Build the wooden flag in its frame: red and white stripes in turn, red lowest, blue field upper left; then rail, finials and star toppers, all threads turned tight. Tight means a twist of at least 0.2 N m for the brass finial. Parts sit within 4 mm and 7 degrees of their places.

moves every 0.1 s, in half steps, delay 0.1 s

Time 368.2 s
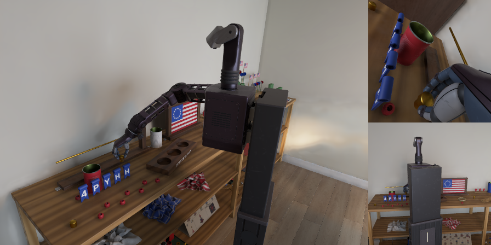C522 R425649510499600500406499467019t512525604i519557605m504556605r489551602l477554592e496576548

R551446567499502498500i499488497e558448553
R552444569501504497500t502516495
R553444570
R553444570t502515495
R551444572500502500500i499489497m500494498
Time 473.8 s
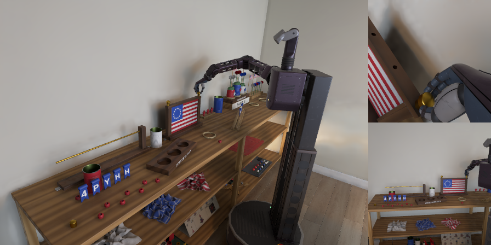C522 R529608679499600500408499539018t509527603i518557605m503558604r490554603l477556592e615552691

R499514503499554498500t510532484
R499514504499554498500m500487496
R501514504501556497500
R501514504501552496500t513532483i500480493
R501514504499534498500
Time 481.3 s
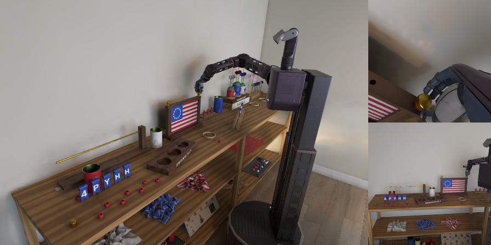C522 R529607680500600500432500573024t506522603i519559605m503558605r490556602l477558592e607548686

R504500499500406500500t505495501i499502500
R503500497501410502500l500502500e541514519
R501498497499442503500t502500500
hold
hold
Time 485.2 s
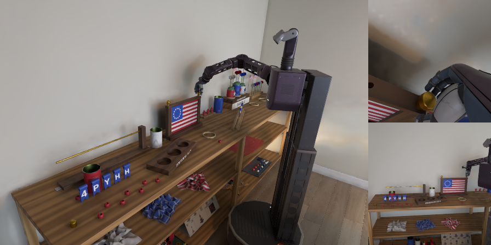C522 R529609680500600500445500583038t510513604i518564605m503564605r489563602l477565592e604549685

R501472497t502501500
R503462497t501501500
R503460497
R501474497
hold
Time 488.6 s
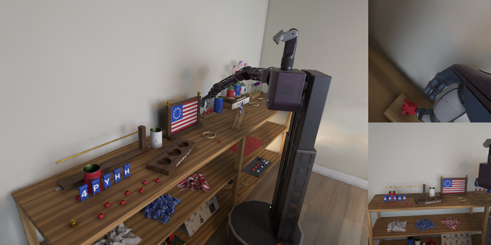C522 R545650724500600500417500555024t513521604i518558605m503557605r490558602l477560592e620571693

R501528496502506499500
R501536496502508499500
R501536496500506500500
R502532495
R503524497500502500500
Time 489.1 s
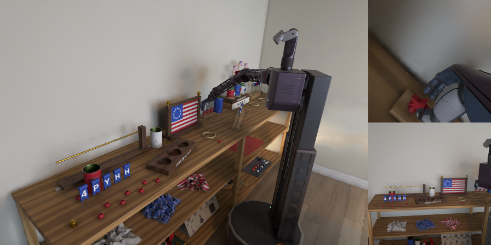C522 R545659724500600500419500559024t513521604i518558605m503557605r490558602l477560592e616575692

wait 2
R501498497
hold
Rt500506500i500495500m500495500r500495500l500494500
Rt500510500i500490500l500490500
Rt500504500i500493500m500495500r500494500l500495500
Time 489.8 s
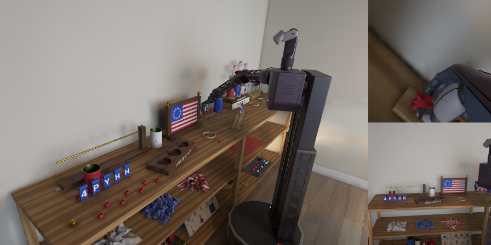C522 R545661724500600500420500559022t513522604i518557605m503556605r489557602l477559592e615577691

Rt500504500i500495500m500495500r500494500l500495500
Ri500499500m500497500
Rt501509497i500496498m500499499
Rt503523490i499488495m500495497r500495500l500496500
Rt504532483i499482492m500492496l500496500
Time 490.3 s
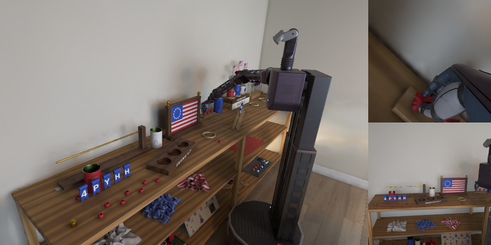C522 R545661724500600500420500559007t513530604i518549605m503550605r489549602l477550592e615577691

R501496496i499481492r501493497
R501484496t503528484i500479490r501493497
R502472493t502524487m501493497
R506462487t499520490i501482493m501494498r500498499
R507454478t498517492i499484494m501495498e526470512
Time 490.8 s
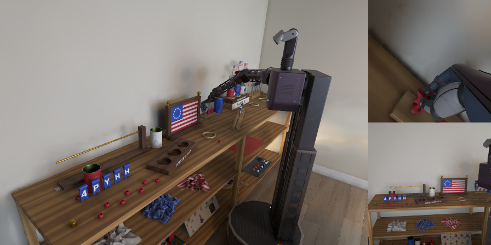C522 R545658724500600500420500560002t516535603i518551606m503548604r490544602l477546592e616576692

R510448469t497514494i499486495m500496499r500499500e530464513
R511444460t496511496i500487496m500497499e541472513
R514438450t496509496i499489496m500498499r500499500e545476514
R517432445t496508497i500491497r500499499
R520424436t497506497i500493497m500499499
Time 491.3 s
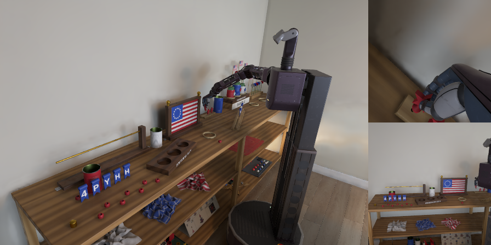C522 R548644715500600500420500560004t513532604i517549606m503549605r489545603l477546592e626568695

R520422431t498508497i500492497
R521418427t499510496i500492497r501498499
R518416426t500517493i500490496m501497499
R513418423t501520491i499488495m501496498r501497499
R503422420
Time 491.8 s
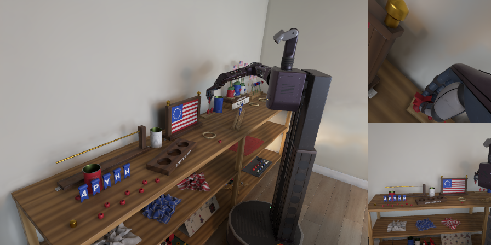C522 R553623698499600501420499560005t512531604i518548605m503549604r489546602l477546592e637564697

R484434412t501520492i499487495m500495499
R463448407499498498500t501520491i499486494m500495498e435470489
R444464408e412464480
R432476412t501518492i499488495m500495498e402456469
R429482413t501517493m500496499e397448456
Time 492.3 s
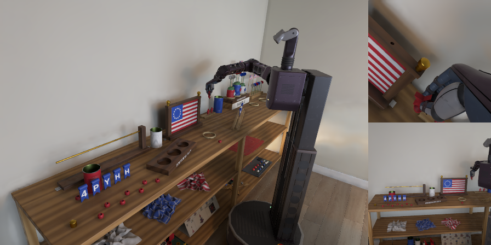C522 R547607675500600500419500559004t512532603i516548605m504549604r489545602l477546592e625557695

R429482413500498500500t501516494e403446448
R429482413t500515495i500489496e408450439
R427482414t500514495i500490496m500497499r500498499e414454433
R429482415t500513495e419470429
R429482415498498501500t500511496i500492497m500498499r500499499e426474424
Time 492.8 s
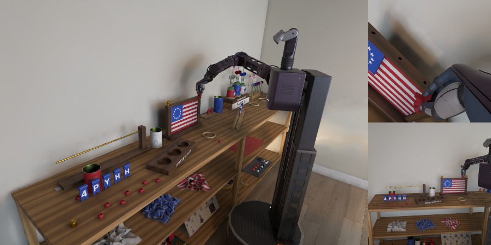C522 R527603653500600500419500558005t512531604i517548605m503549605r489545602l477546592e599544680

R429482415t500510496e432476418
R432482418t500509497i500493497e438486416
R438484422t500510496
R443486431501498502500t501513495i499492497
R454488442t501515495i499491497m500497499
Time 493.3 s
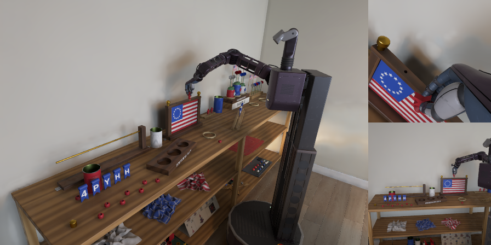C522 R508599631501600500418501558005t512531604i518547605m503549604r489545602l477546592e581539658

R464488453t502517494i499489496m500496499
R482494474t502517493m500496498
Rt501516494m500495498l500499500
R502498499t501514495i500489496m500496499
Rt501512496i500490496
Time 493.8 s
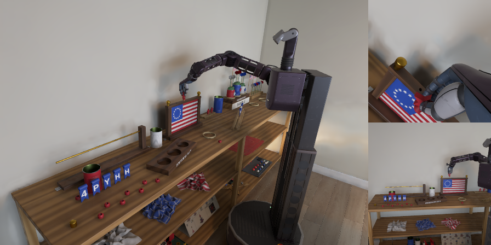C522 R500597622500600500418500557004t512532604i517548605m503549604r489545602l477546592e575541648

R499498498t501510496i500492497m501497499r501499500
R491500505498504501500t501509497i499493497
R482500515494510502500t500508498i499494498m500498499
R475500524492512503500
R470500528492514503500t501510497i500493498
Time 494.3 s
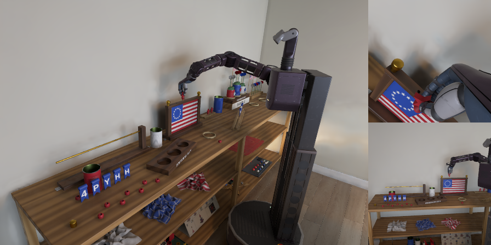C522 R498597624500600498420501560005t512530604i517547605m504549605r490545602l477545592e574543647

R471502525493514505500t501509497
R473502520495510504500t500507498i500495498m500499500r499500500
R479504518497506503500t500505498i499496498
R484506514498504501500t500504499
R492504507t501504499i500497499
